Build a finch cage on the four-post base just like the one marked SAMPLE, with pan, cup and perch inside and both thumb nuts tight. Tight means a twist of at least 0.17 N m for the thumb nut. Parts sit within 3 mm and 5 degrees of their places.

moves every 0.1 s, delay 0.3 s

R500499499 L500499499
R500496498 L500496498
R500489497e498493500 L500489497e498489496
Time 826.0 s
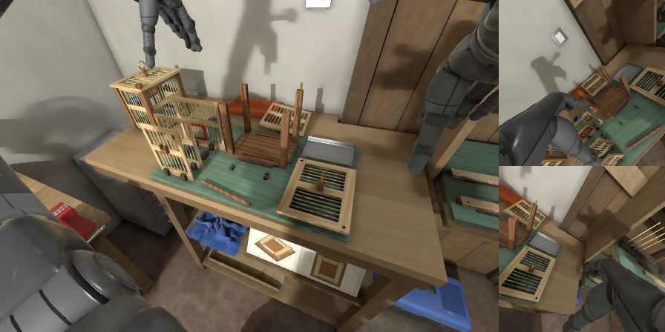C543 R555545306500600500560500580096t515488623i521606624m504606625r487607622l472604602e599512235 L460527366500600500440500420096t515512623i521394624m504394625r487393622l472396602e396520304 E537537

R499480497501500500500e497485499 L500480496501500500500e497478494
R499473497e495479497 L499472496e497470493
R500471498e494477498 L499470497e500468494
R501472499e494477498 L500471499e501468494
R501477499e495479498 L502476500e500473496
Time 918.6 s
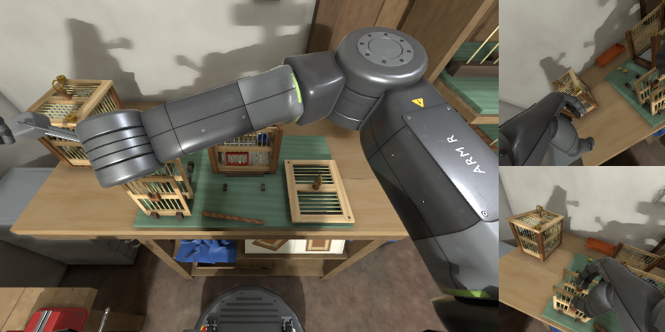C552 R442586315460592501500500600020t515529624i524564625m506564625r490540566l479539560e538536311 L384568311500600500499500400045t515483625i524423626m506423626r490460566l479461559e365553220 E500550

hold
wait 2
R502499501 L503499501
hold
L503499501
hold
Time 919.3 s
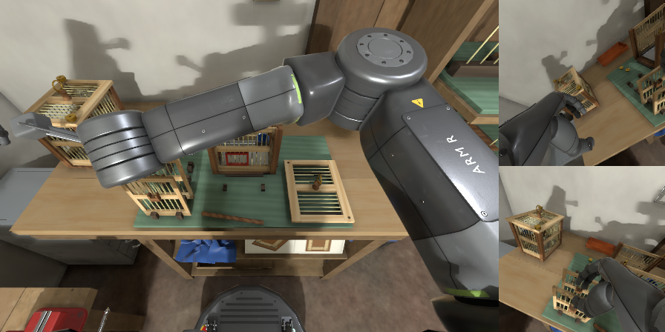C552 R442586315460591500500500600020t515529624i524564625m506564625r490540566l479539560e538536311 L383568311501600500500500400045t515483625i524423626m506423626r490460566l479461559e365554219 E500550

hold
R501509500
R502519499e499519503 L501499500
R502522499e497526503
R501518500e497523502
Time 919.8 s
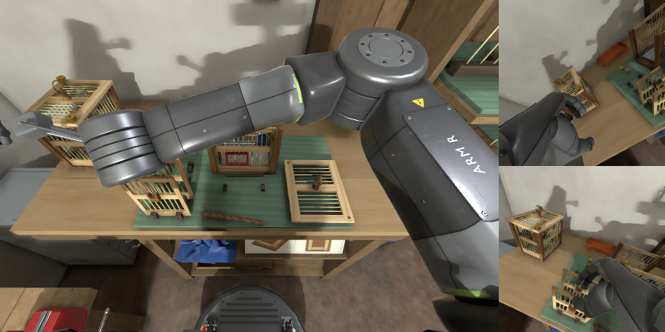C552 R443586315460591501500499600020t515529624i524564625m506564625r490540566l479539560e538536311 L383568311501600500500500400045t515483625i524423626m506423626r490460566l479461559e364553219 E500550

R501510500e499511501
hold
hold
hold
Rt500506500i498497500m498496500
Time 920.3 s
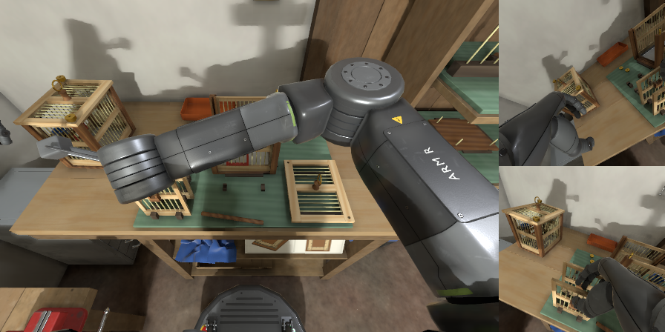C552 R443595314460591500500500600020t515529624i524564625m506564625r490540566l479539560e538545312 L383569311501600500500500400045t515483625i524423626m506423626r490460566l479461559e364553219 E500550

Rt501511498i497493498m498493497
Rt501512498i498493498m499493497
Rt502512497i499493498m500493497
Rt502511497i499493497m500493496
Rt502513496
Rt501515495
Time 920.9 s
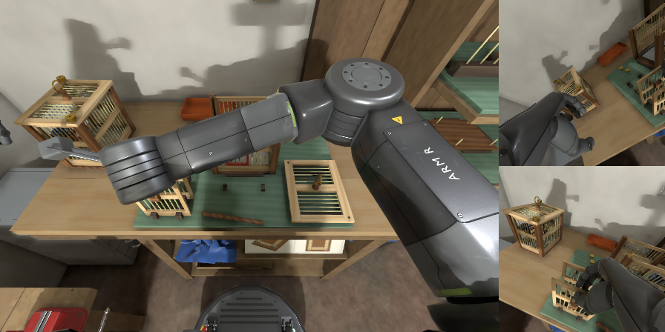C552 R443595314460591500500500600004t516538623i522558624m504558623r490540566l479539560e538545313 L383568311501600500500500400045t515483625i524423626m506423626r490460566l479461559e364553219 E500550

Rt501515494i500494498
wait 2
R501486500t501513495m500493497
R501471500
R501456501
R501448500e502459493
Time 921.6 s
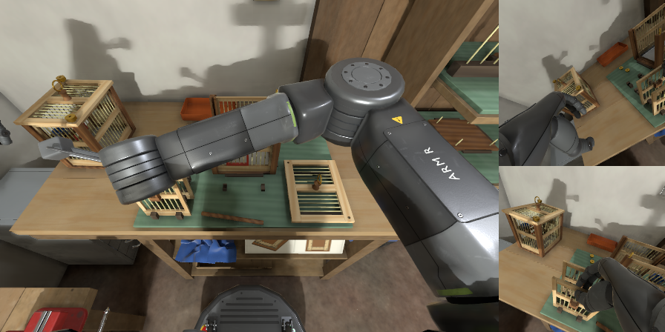C552 R443595314460591500500500600001t516541623i522558623m504557622r490540566l479539560e538545313 L383568311501600500500500400045t515483625i524423626m506423626r490460566l479461559e364553219 E500550

R501444500e503441486
R501443499e504436480
R501445499e504441476
R502444500e504448474
R502444501e504452471
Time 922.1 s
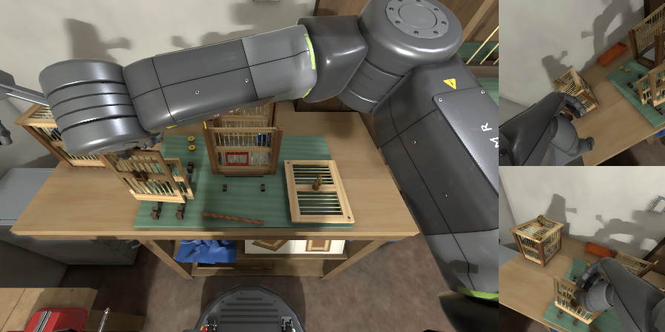C552 R443570315460591501500499600001t516541623i522558624m504556622r490540566l479539560e539527309 L383569311501600500500500400045t515483625i524423626m506423626r490460566l479461559e364553219 E500550

R503445501499501500500e503461472
R508446505499504500500e504466473
R516452510500508500500e505472476
R525466517500513500500e508480482
R530482521500517500500
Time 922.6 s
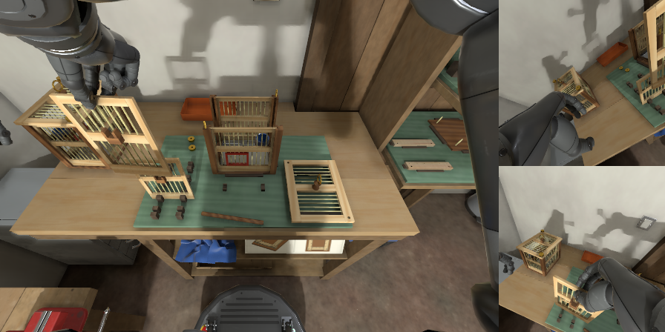C552 R443542315460591500501500600001t516541623i522558624m504556622r490540566l479539560e542501296 L383569311501600500500500400045t515483625i524423626m506423626r490460566l479461559e364553219 E500550

R533493523500519500500
R533498523500519500500
R533500523499519499500
R533499523499519499500
R532499522500518499500
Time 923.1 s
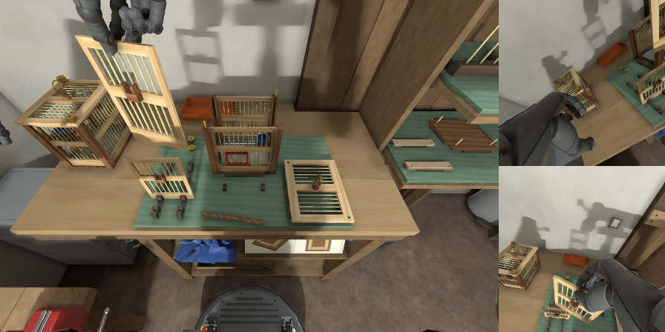C552 R457529324461591511528500596001t516541623i522558624m504556622r490540566l479539560e547491288 L383568311501600500500500400045t515483625i524423626m506423626r490460566l479461559e364553219 E500550

R533499523500519499500
R533500523500519500500
R533500523500519500500
R532500523499519499500
R532499523499519499500
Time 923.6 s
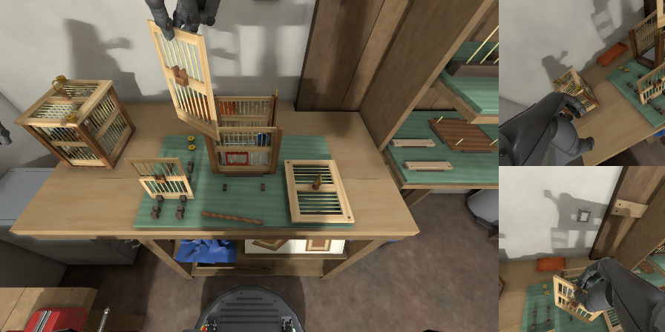C552 R474529337468592522559501581001t516541623i522558624m504556622r490540566l479539560e551490288 L383568311501600500500500400045t515483625i524423626m506423626r490460566l479461559e364553219 E500550

R532499522500519499500
R533499522500519499500
R533500523499519499500
R532500523499519500500
R532500523500519500500
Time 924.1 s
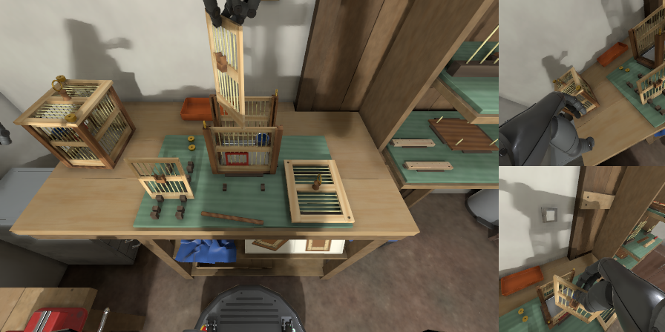C552 R490529349478592531583501556001t516541623i522558624m504556622r490540566l479539560e553491289 L383568311501600500500500400045t515483625i524423626m506423626r490460566l479461559e364553219 E500550

R532499523500519499500
R532499523500519499500
R531501522500518499500e492515513
R530506521500517499500e495521518
R526512519500515500500e497521517
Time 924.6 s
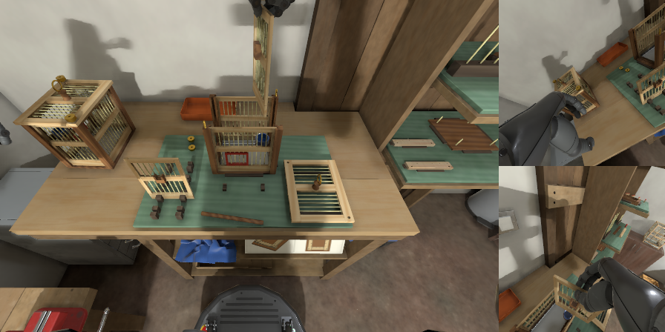C552 R507529361490593535597501525001t516541623i522558624m504556622r490540566l479539560e551494292 L383568311500600500500500400045t515483625i524423626m506423626r490460566l479461559e364553219 E500550

R518517512500510500500
R508517505
R503511500500501500500
R501503499500501500500
hold
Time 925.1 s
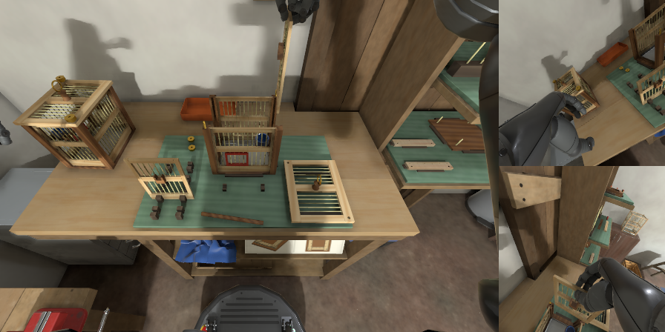C552 R519536370500593536600500501001t516541623i522558624m504556622r490540566l479539560e550504299 L383569311500600500500500400045t515483625i524423626m506423626r490460566l479461559e364553218 E500550

hold
R502505499501497500500e506496497
R503511499502494500500
R504514498502493500500
R503515498502493500500
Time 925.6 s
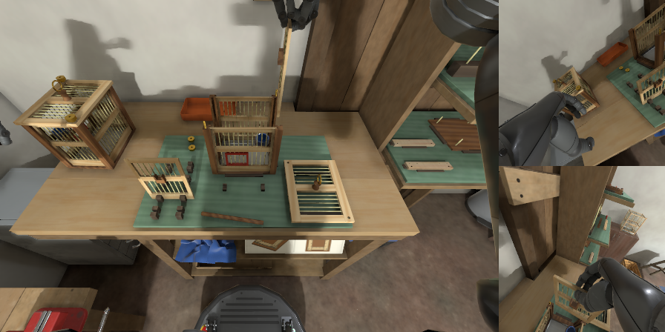C552 R519538370500593536600500501001t516541623i522558624m504556622r490540566l479539560e551504299 L383569311501600500500500400045t515483625i524423626m506423626r490460566l479461559e364553218 E500550

R502513500
R501511502
R499506503
R498502504
R498499503
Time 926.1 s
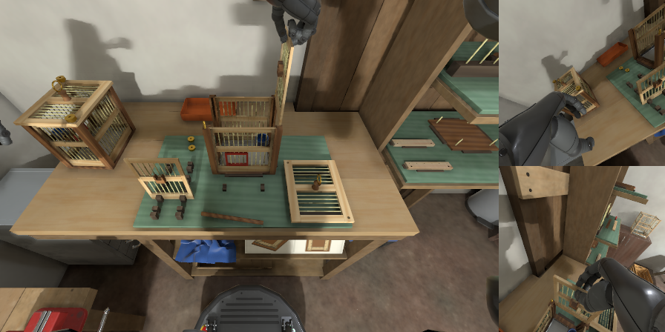C552 R520545370497592539599499510001t516541623i522558624m504556622r490540566l479539560e557504300 L383569311500600500500500400045t515483625i524423626m506423626r490460566l479461559e364553219 E500550

R498499501
R500498502
R503499504
hold
hold
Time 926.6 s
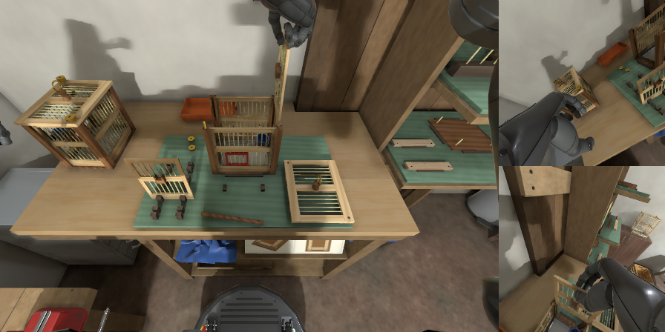C552 R519546372497592539599499510001t516541623i522558624m504556622r490540566l479539560e556505301 L383569311501600500500500400045t515483625i524423626m506423626r490460566l479461559e364553219 E500550

hold
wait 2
R502499499500499500500
hold
R502500500
R501501500
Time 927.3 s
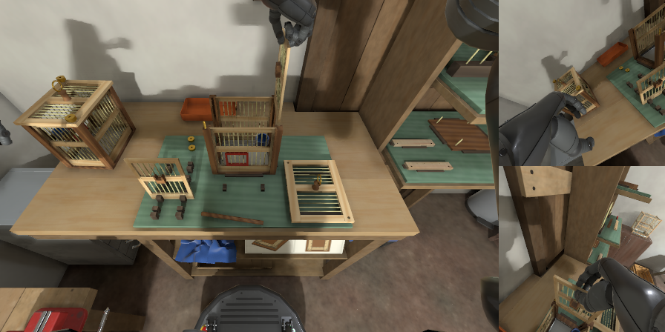C552 R519546373497592539599499510001t516541623i522558624m504556622r490540566l479539560e555506301 L383569311501600500500500400045t515483625i524423626m506423626r490460566l479461559e364553219 E500550

R501502500
R501502499
hold
hold
hold
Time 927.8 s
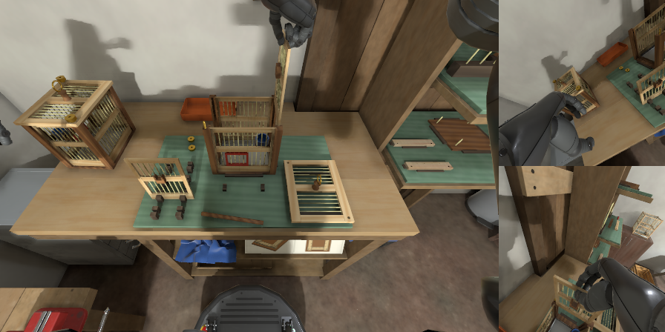C552 R519547373496592539599499511001t516541623i522558624m504556622r490540566l479539560e556506301 L383569311501600500500500400045t515483625i524423626m506423626r490460566l479461559e364553219 E500550

R501505494504500500500
R501514489506500500500
R501529491505500500500
R501542496
R501551500
R500553501
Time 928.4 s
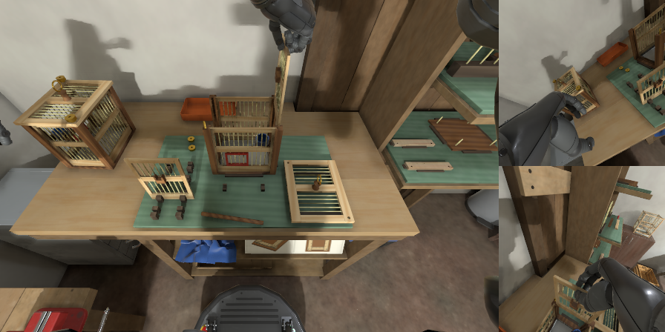C552 R519550371497590543599499511001t516541623i522558624m504556622r490540566l479539560e559505301 L383569311501600500500500400045t515483625i524423626m506423626r490460566l479461559e364553218 E500550

R501553500
R501551499
R501543499
R501535499
R501525500
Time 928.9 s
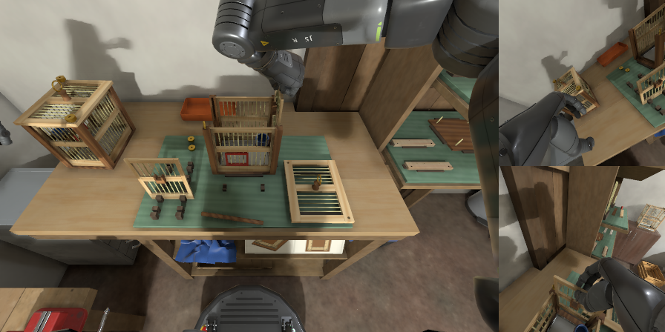C552 R519575370497590544599498511001t516541623i522558624m504556622r490540566l479539560e560515306 L383569311501600500500500400045t515483625i524423626m506423626r490460566l479461559e364553218 E500550

R501515500
R501507499
hold
hold
R501500500t500510496i500495498m500496498
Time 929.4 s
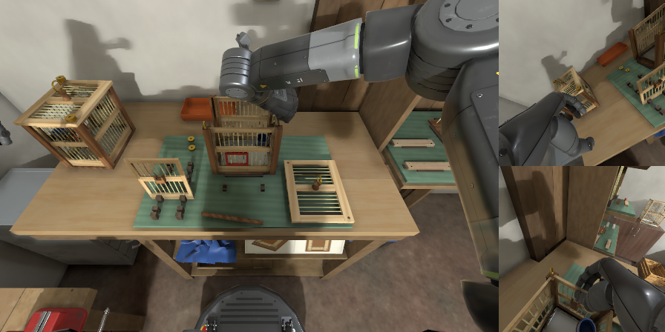C552 R519592370497590544599498511001t516541623i522558624m504556622r490540566l479539560e559524310 L383569311501600500500500400045t515483625i524423626m506423626r490460566l479461559e364553218 E500550

R501499500t500503499i500498499m500499499
R501492500t500499500i500501500m500501500
R501484500t500499500i500501500m500501500
R502476500t500498500i500502500m500502500
R501475499t500498500i500502500m500502500
R501478499t500495500i500503501m500504501
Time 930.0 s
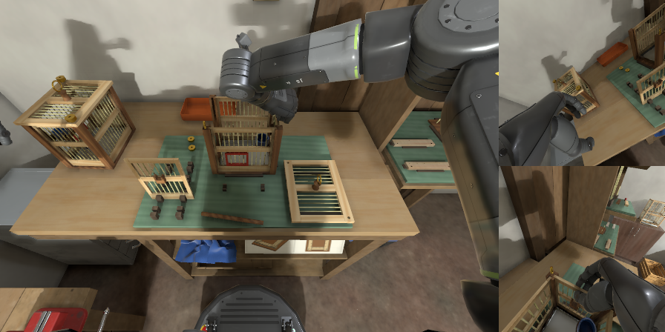C552 R519591370497590544599498511004t516539624i522559624m503557622r490540566l479539560e559524310 L383569311501600500500500400045t515483625i524423626m506423626r490460566l479461559e364553218 E500550

R501484499t499493500i501503501m501504502
R501491500t499493500m502503502
R501497500t499495501i501501501m502502502
Ri501501501
Rm501501501
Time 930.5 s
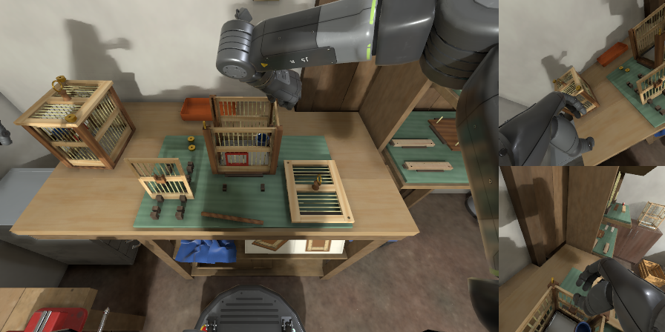C552 R519581370497590544599498511014t516533624i522563624m504562623r490540566l479539560e560519308 L383569311501600500500500400045t515483625i524423626m506423626r490460566l479461559e364553219 E500550

R502499499500499500500 L503499500t500497500i500504500m500504500
R505498497499496499500 L512502503500500499500t500491500i500509500m500510500
R510496494498491498500m500501500 L524506506500500497500t500491500i500509500
R515495491497487497500 L537510510500500495500t500494499i500503500m500503499r500500499
R519494490496483496500 L545512513500500494500t500498499i500503499m500503499r499500500
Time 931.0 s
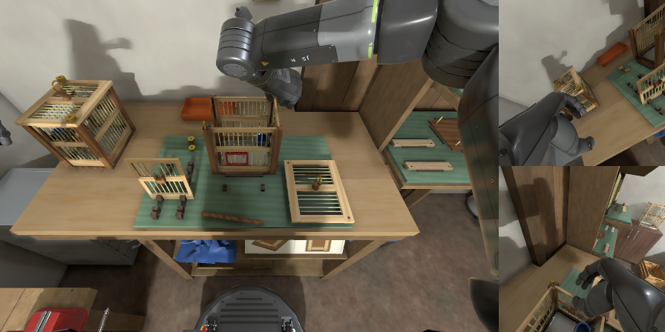C552 R519581370496590544599498512019t515529625i524564626m506564625r490540566l479539560e560518308 L384569311501600500500500400042t515482625i524426626m506425626r490460566l479461559e364553219 E500550

R519494489495482495500e527486488 L548512514500500494500t500498500i500501500m500501500r499500500
R519493489495482495500 L548513514500500494500t500496499i500503499m500503499r500500499
R518493488496482495500 L547513514500500493500t500499500i500501500m500502500r501500500
R518494488496482495500 L548514514500500493500m500501500
R518494488495482496500 L548513514501500493500t500497500i500501500m500502500r500500499
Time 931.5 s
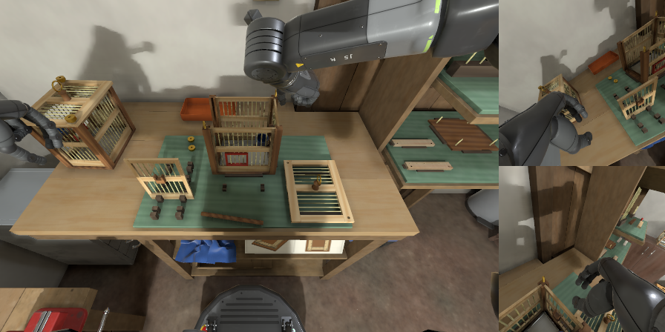C552 R527578364491593535591493541020t515529625i524564626m506565625r490540566l479539560e575512302 L407576318511599500500500400025t515473624i524433625m506434625r490460566l478461559e363551229 E500550

R518494489495482496500 L547513513501500493500t500500501i500501500m500501500r499500500
R518493489496483496500 L545512512500500494500t500499500m500501500
R518493489496483495500 L540511511500500495500t500494499i499503500m500503499r500500499l500500499e505497533
R518493489496482495500 L532508509501500496500t500499500i500501500m501500500r500500501l501500500e505497526
R518494488495482496500 L521505506501500497500m500499500e503497517
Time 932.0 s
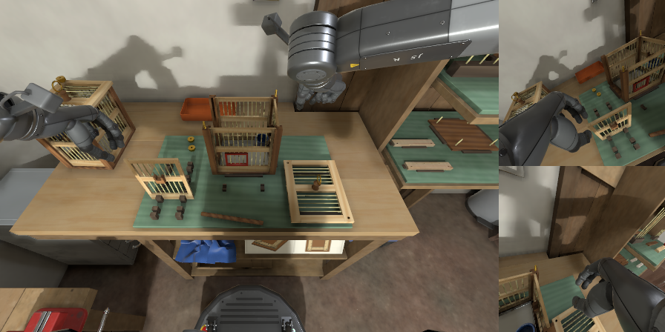C552 R535576359489596526574490567020t515529625i524564626m506565625r490540566l479539560e588510296 L429582325522598500500500400021t515471624i524435625m506436625r490460565l478461559e363550243 E500550

R518494487495482496500 L511502502
R518493488496482496500 L504499500500500499500
R518493488496482495500
R518494488495482495500
R517493489495482496500
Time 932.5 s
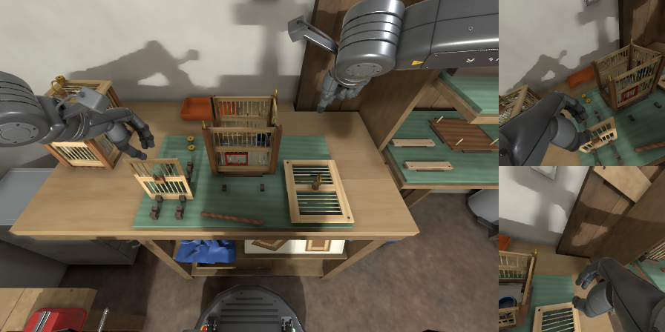C552 R544572352491599515548491587020t515529625i524564626m506565625r490540566l479539560e603510286 L441586328527596500500500400019t515470624i524436625m506436625r490460566l479461559e365548255 E500550

R517494489495482496500
R516494489496483496500e517506481
R515495490497484496500
R512496492497488497500
R508497495498492498500
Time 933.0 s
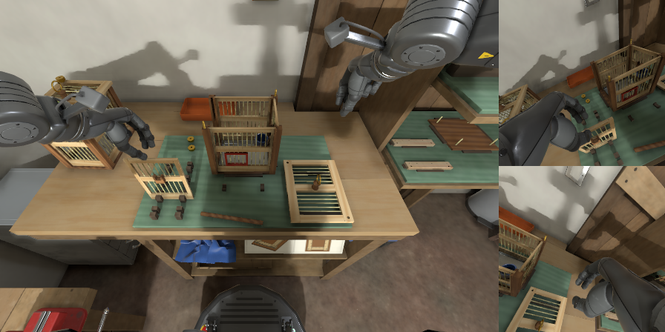C552 R553570346496600504516496599020t515529625i524564626m506565625r490540566l479539560e616515275 L441586328528596500500500400020t515470624i524436625m506436625r490460566l479461559e365548255 E500550

R504498498499496499500
hold
hold
R500499499
hold
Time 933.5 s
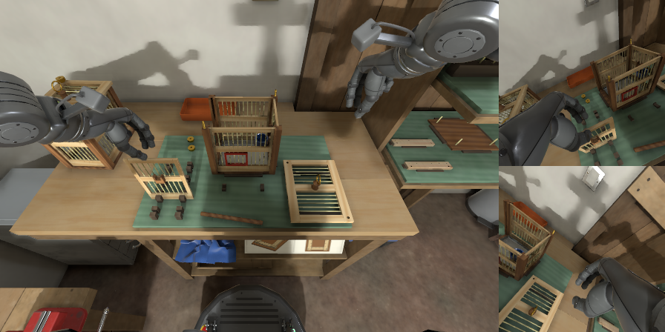C552 R558568343500600501500499600020t515529625i524564626m506565625r490540566l479539560e621517270 L441586328528596500500500400020t515470624i524436625m506436625r490460566l479461559e365548255 E500550

L500499499
L499499499
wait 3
L501509500
L501519501
L501522500
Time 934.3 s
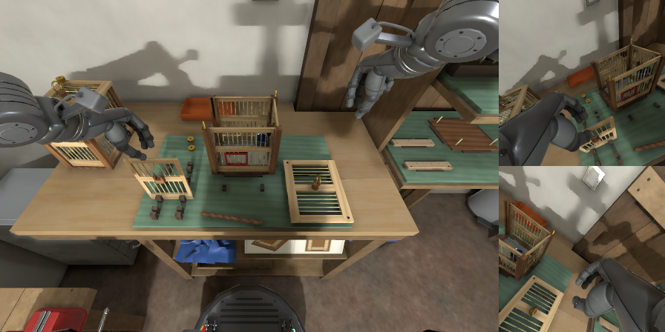C552 R558568343500600500500500600020t515529625i524564626m506565625r490540566l479539560e621517269 L441586328528596500500500400020t515470624i524436625m506436625r490460566l479461559e365548254 E500550

L500518500
L500510500
L500503500
hold
hold
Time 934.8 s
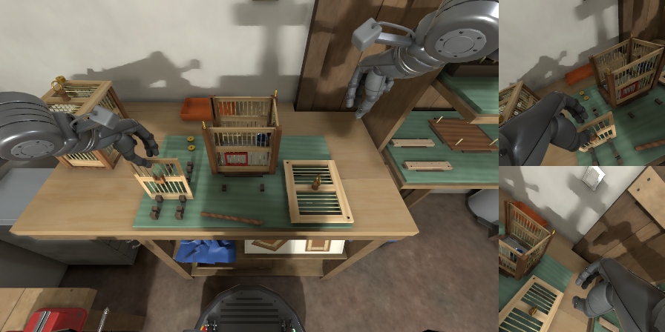C552 R558568343500600500500500600020t515529625i524564626m506565625r490540566l479539560e621517269 L441594328528596500500500400020t515470624i524436625m506436625r490460566l479461559e365550254 E500550

Lt501490499i498506499m499507497
Lt501489498i498507498
Lt501488498i498507498m499507497
Lt502488497i499507497m499507496
Lt501488496i499507497m499507496
Lt501486495
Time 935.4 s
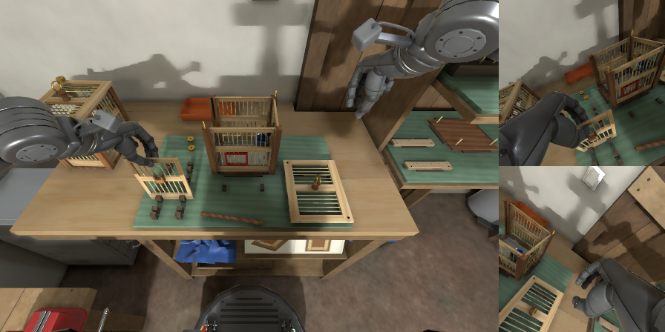C552 R558568343500600500500500600020t515529625i524564626m506565625r490540566l479539560e621517269 L441595328528596500500500400005t516462623i522442624m505442622r490460566l479461559e365551254 E500550

Lt501485494i499507497m500507496
hold
Lt502485494i500507497
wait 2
L500485499
L500470499
L500455500
